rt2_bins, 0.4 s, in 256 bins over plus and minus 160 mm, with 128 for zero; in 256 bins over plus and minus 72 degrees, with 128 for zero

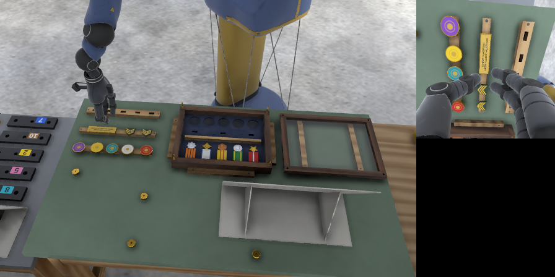R 232 -988 105, -1 2 -100, -77 64 2, 18, tips 0 -21 177, 15 20 178, -15 20 178. Base. Camera 1185 -1227 1094, -50 38 -78, 59 81 1

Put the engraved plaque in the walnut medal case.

0 112 111 99 127 127 128 225 128 128 128 128 128 128 128 128 128 128 128 128
